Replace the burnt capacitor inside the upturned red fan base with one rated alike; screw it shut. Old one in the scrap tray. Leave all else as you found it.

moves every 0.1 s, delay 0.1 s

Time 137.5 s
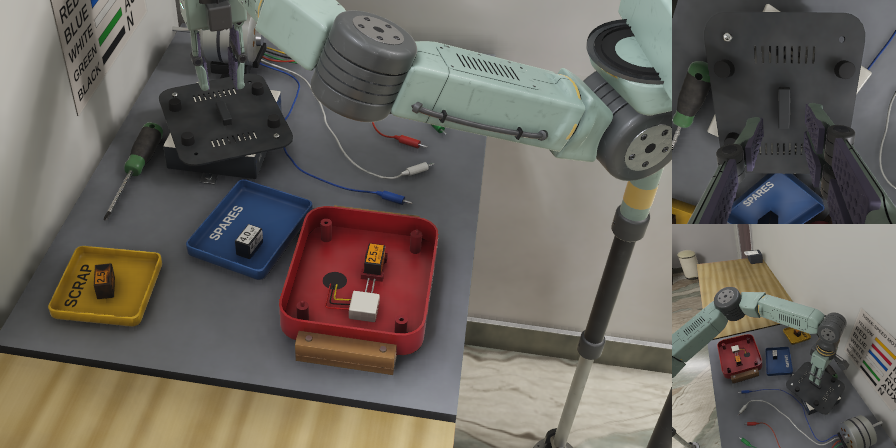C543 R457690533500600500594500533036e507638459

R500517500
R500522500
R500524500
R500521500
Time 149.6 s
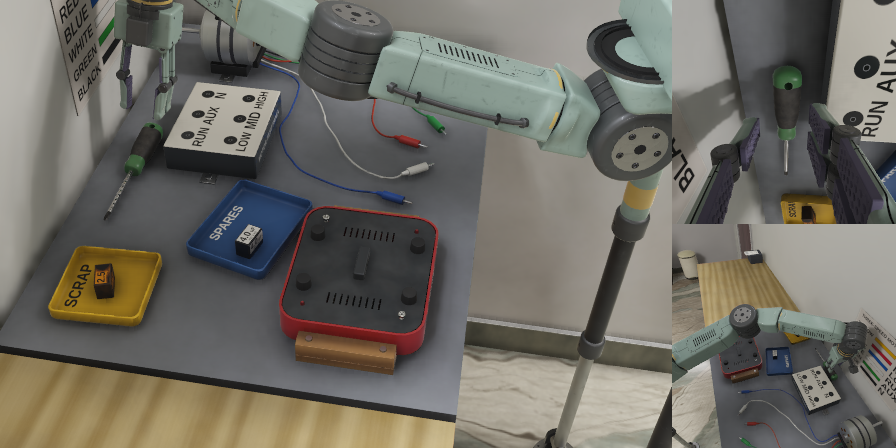C543 R428700528486597478597509479042e502647480

R498522496
R498521495
R498520495
R498517496
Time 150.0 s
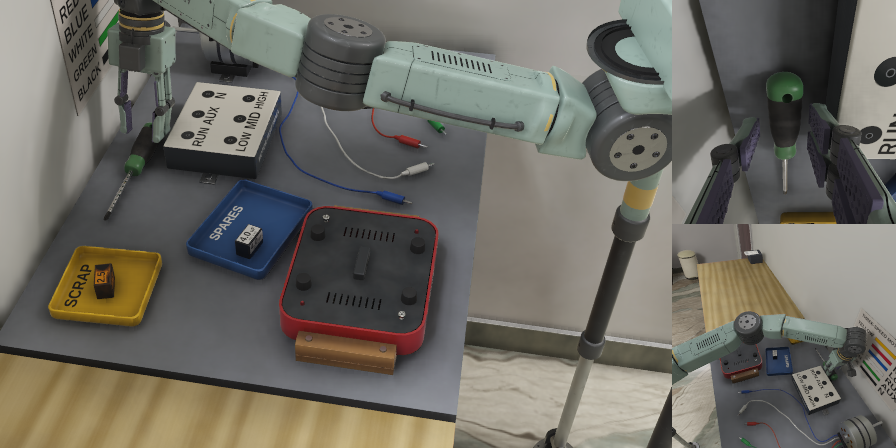C543 R427708527492597477598503478042e501652482

R499514497
R499508498
hold
hold
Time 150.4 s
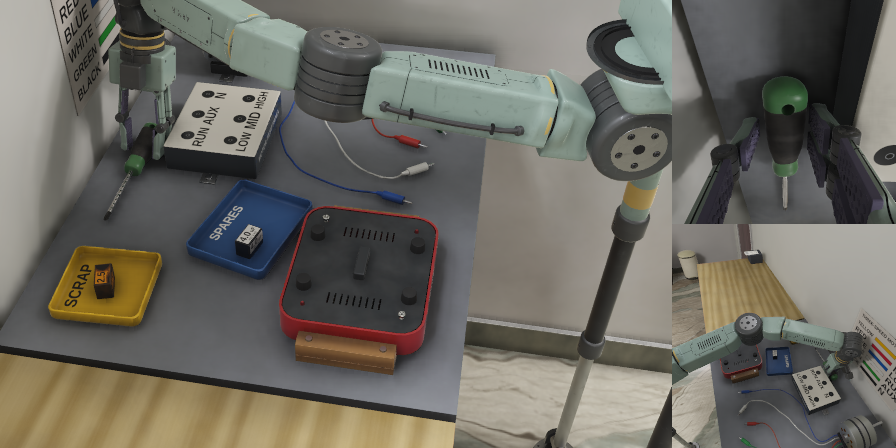C543 R426715525491597477597504478042e500655480

R500499500499500500460
R500499500499500500460
R500500500500500500460
hold
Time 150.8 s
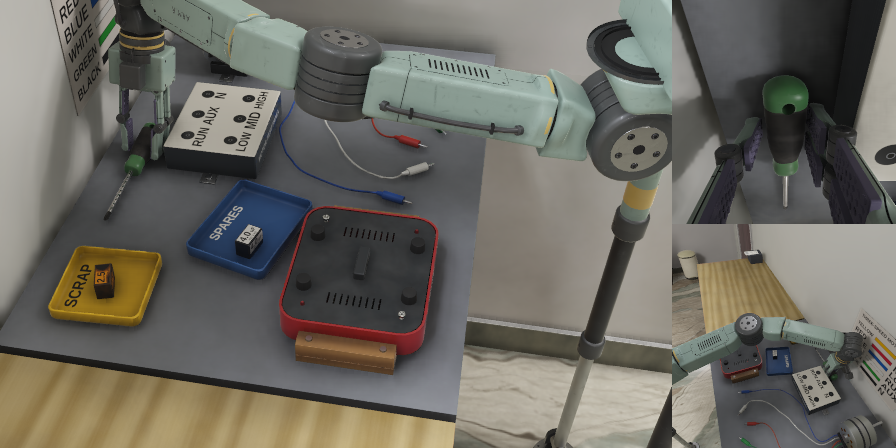C543 R426715525491597477597503478034e500655480

hold
hold
hold
hold
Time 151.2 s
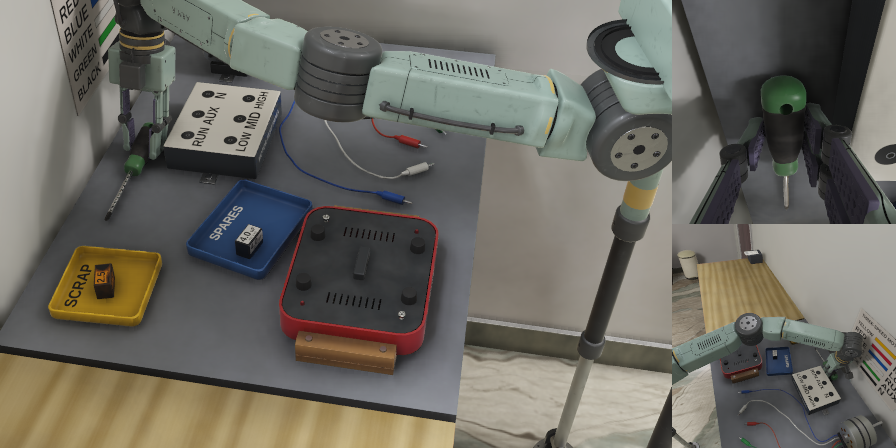C543 R426715525491597477597504478032e500655480

hold
hold
R501496500500500501500
R501490500501500503500
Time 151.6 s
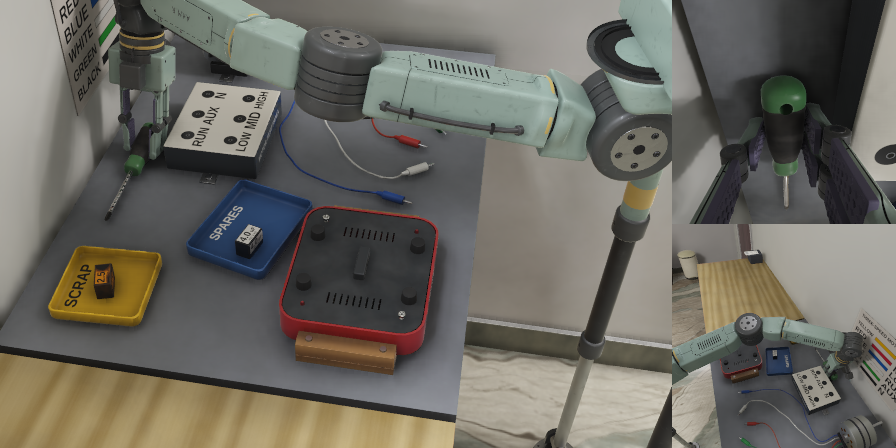C543 R426715525491597477597504478032e500655480

R501478500502500507500
R501469499502499510500
R502458498503498513500
R501453495505494515500
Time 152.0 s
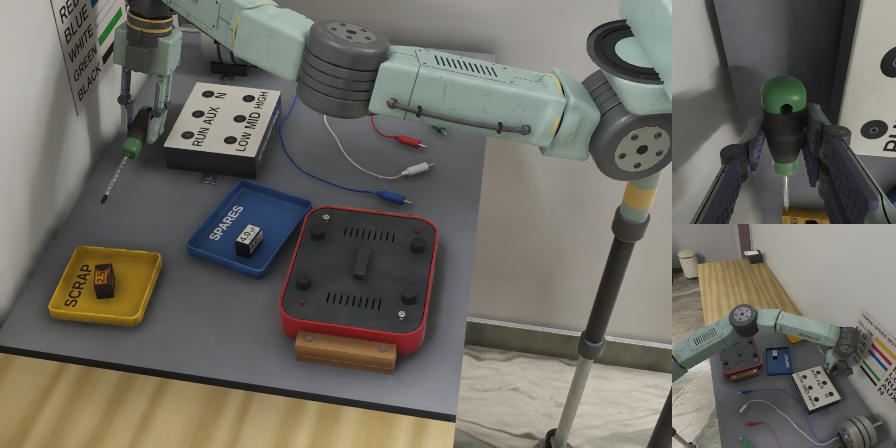C543 R427705525480596479597516479032e501649474

R498458484508483518500e512477466
R496466472511472520500e511489460
R495475462513466518500e510499459
R497478455515465516500e511504457
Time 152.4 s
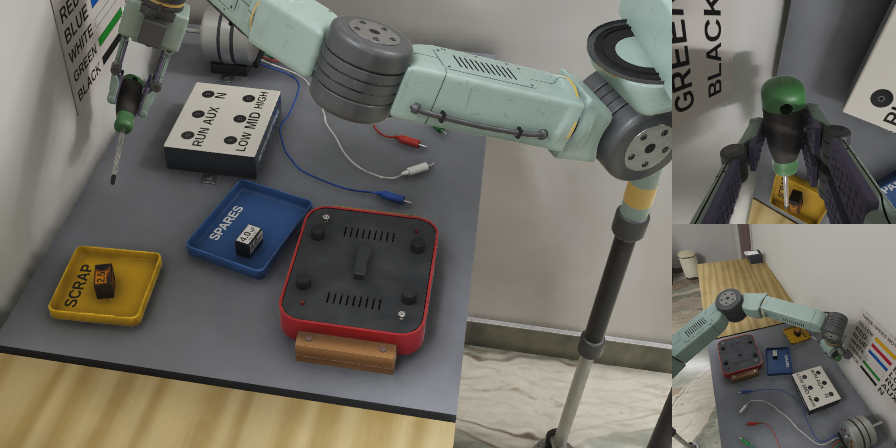C543 R426688517460590482590542511032e506639460

R501479451515468515500e516501455
R504478449515470515500e521497454
R508478450515473513500
R511479450515475512500
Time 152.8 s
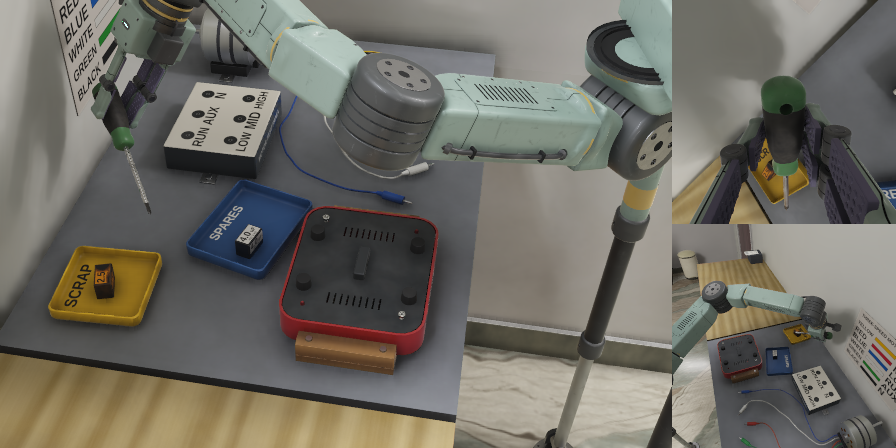C543 R427679496449584481563552558032e513640441

R513481450514477511500
R516481449513478511500
R519483451513480510500
R521485452513481510500
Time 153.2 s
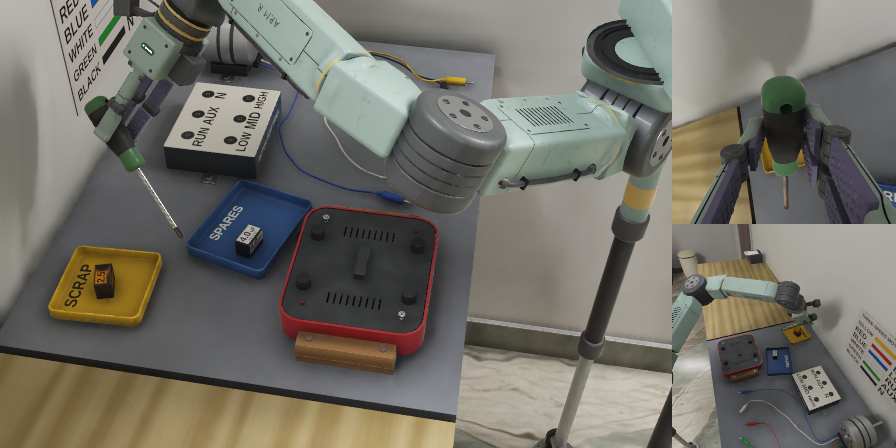C543 R433670475442579480531545584032e526638422

R522487451513482510500
R524488452514483510500
R527489452514483509500e542516466
R528491453513484509500
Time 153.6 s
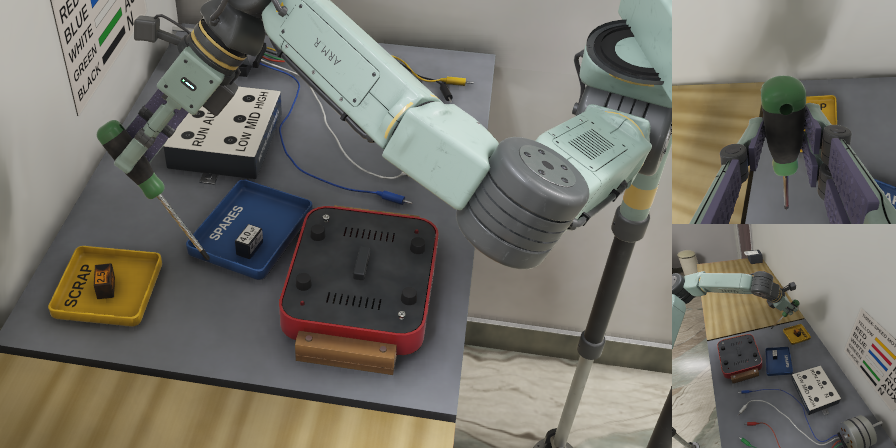C543 R443665455435573480502528596032e543641407

R530494453513484509500
R531498456513486509500e551515476
R531507463512488507500e549517480
R530518471510490506500
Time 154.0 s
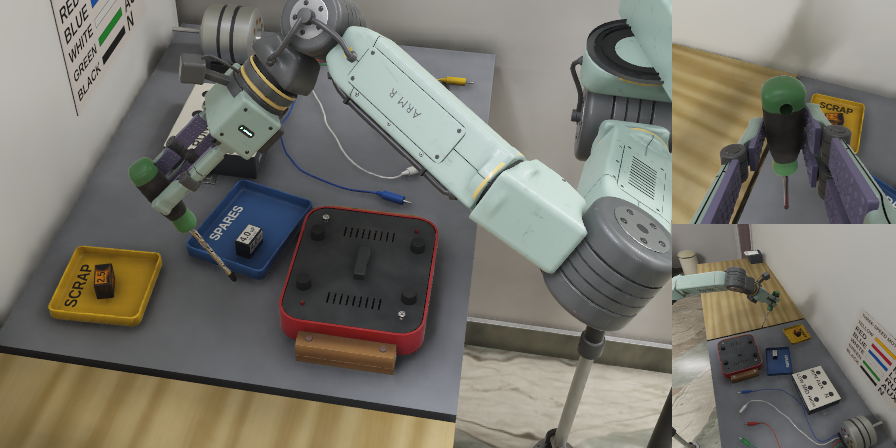C543 R456663435430568479478508597032e562648395

R522525485505494503500
R514528497
R508523502500500500500
R505515502
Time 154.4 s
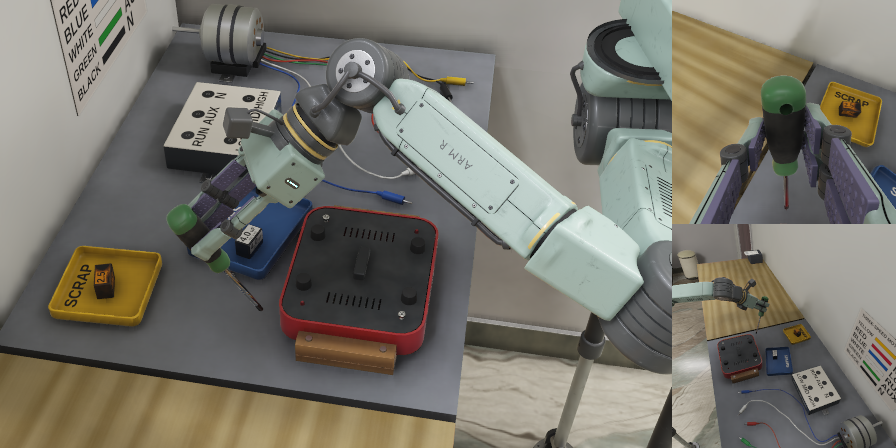C543 R465673430429567478471501596032e576657390

R503507501
hold
R500500500
hold
R501500500
R504500501500500499500
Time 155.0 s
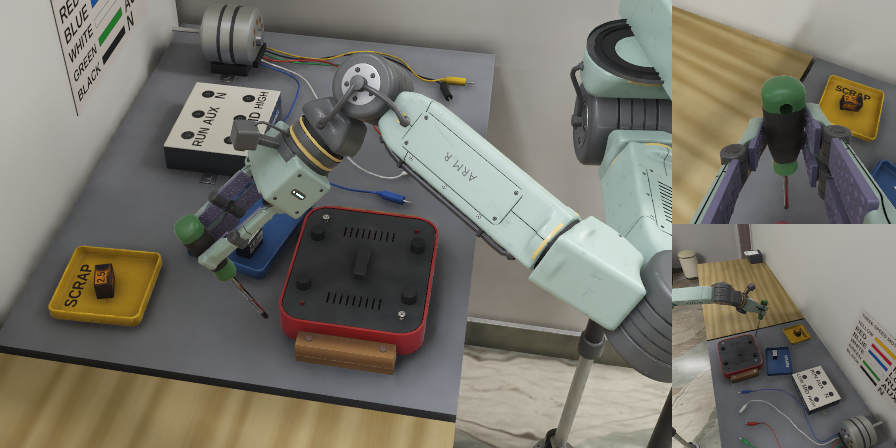C543 R466676431429567478471500596032e577660389

R507499501501500497500
R509497502503500492500
R510496503504499487500
R511496504505499483500
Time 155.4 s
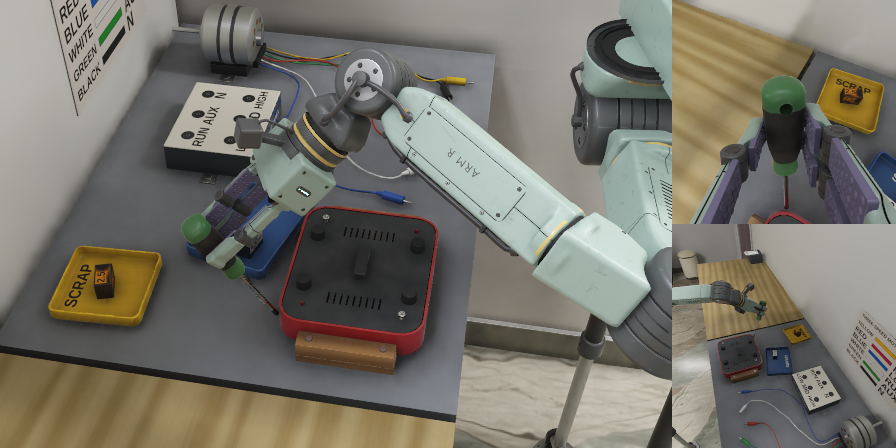C543 R468676431432571480471500596032e577658389

R512495504506500480500
R512495504507500480500
R512495503506500480500
R512496503505500479500
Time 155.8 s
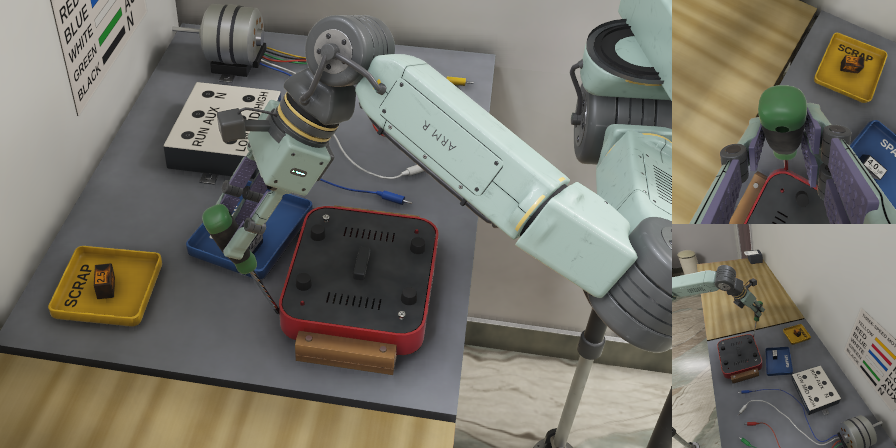C543 R472674432452586486471499596031e572651392

R512497504505500479500
R512498504506500479500e482484510
R511497503506500480500e488478511
R510497503505500481500e488480511
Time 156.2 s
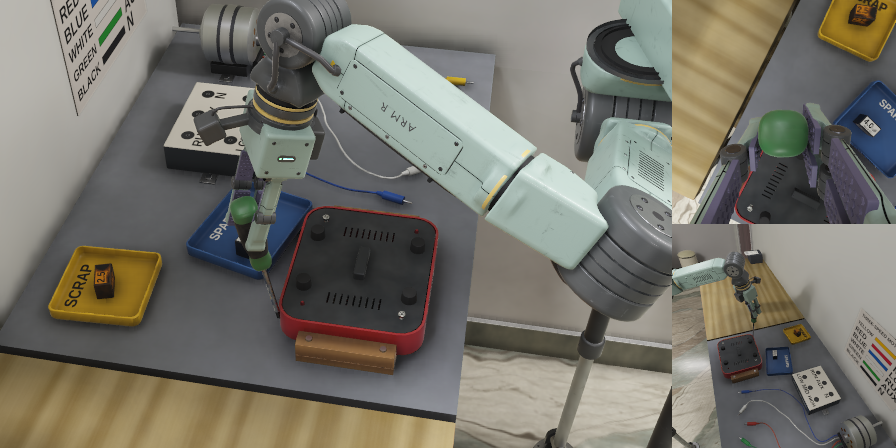C543 R477672434478597494471500596031e564644395

R510497503505500483500
R508499503504500487500
R504499501502500492500
R501497500
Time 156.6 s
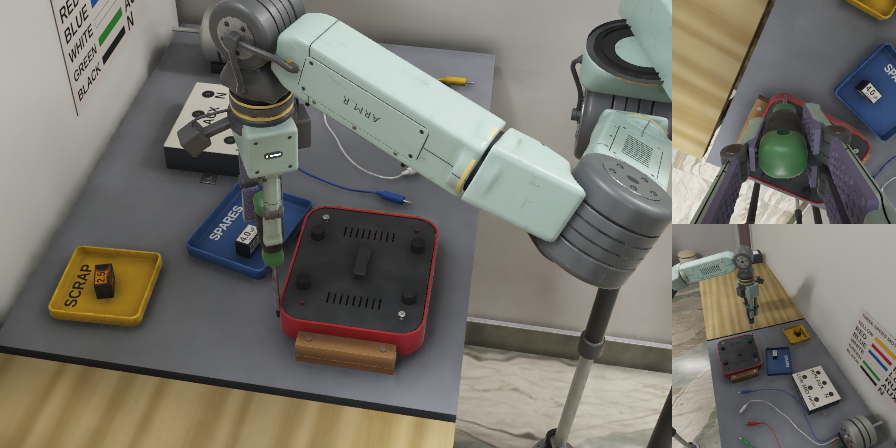C543 R481671435500600500471500596031e559639399

R498493499500500499500
R497483499499500501500
R498473499499498502500
R506469500499488502500
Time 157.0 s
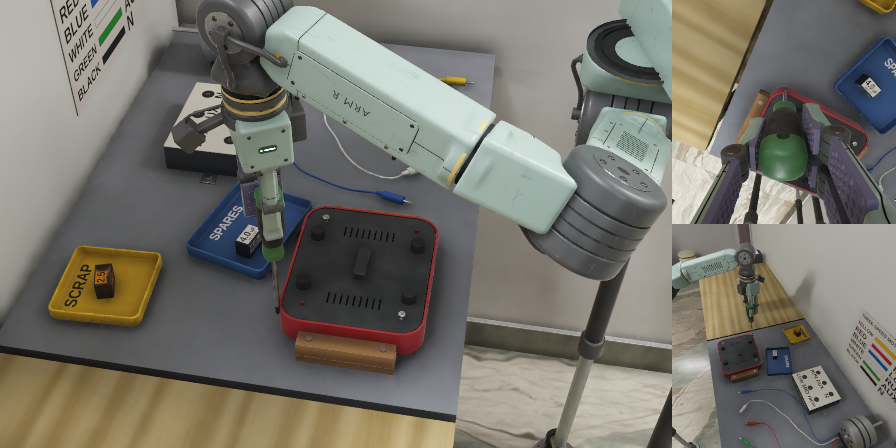C543 R481669435503600501471500596031e557637400

R517472499500477501500
R526483499500467500500
R531496499500461500500e531493494
R532503499500458500500e529502491
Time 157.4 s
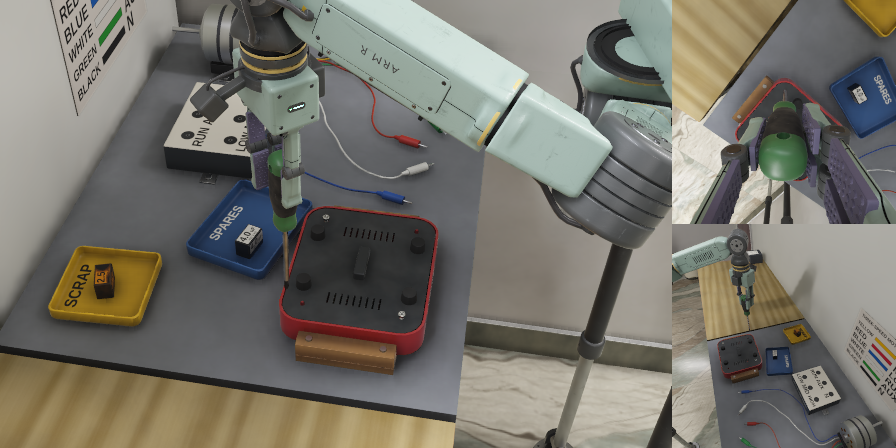C543 R487657435501600500443500582031e564629402

R532504499500457499500e527507490
R533503499500457499500e525508491
R532503500500457499500e526508492
R533503499500457499500e528508493
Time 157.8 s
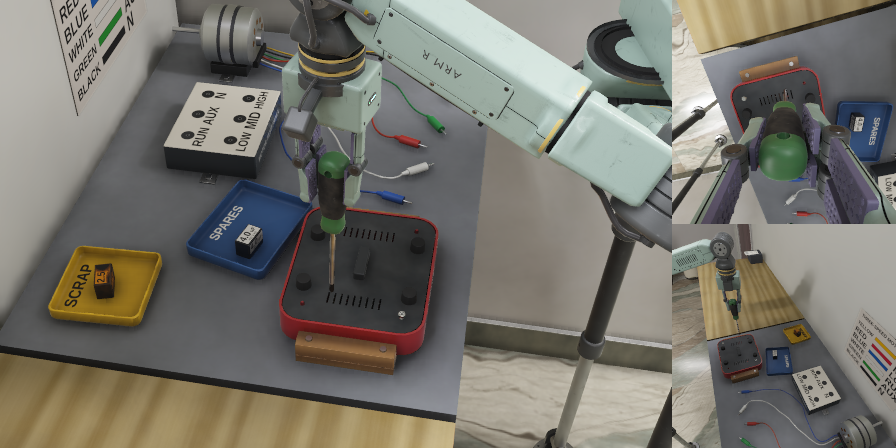C543 R501658434500600500406500535031e576631398

R532503499500458499500e528506495
R527502499500464499500e527501498
R522502500500470499500e522501499
R515501500500480499500e515501499
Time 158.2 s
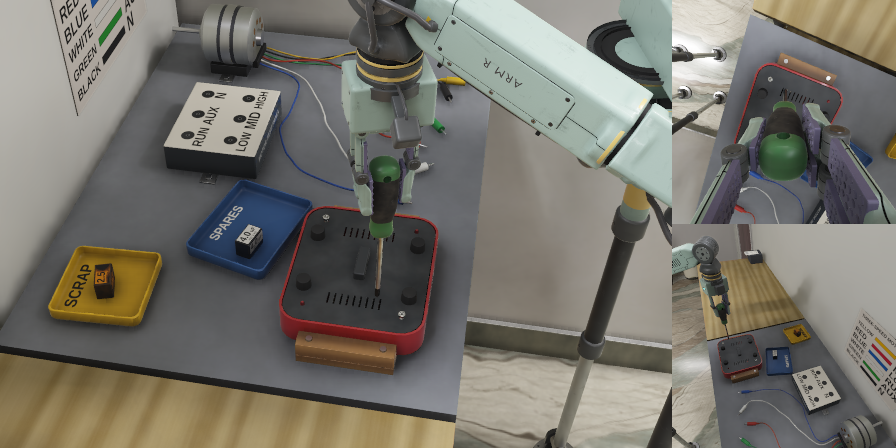C543 R512660434500600500402500482031e588633396

R510501500500487500500
R505500500500494500500
hold
hold
